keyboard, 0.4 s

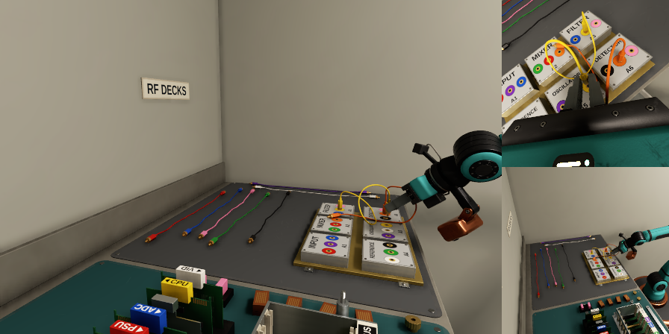R 355 257 774, -50 66 57, 76 0 66, 12. Base. Camera 342, 0 19 98, 100 1 0

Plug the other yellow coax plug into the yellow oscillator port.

> a1 f21 w1 x12
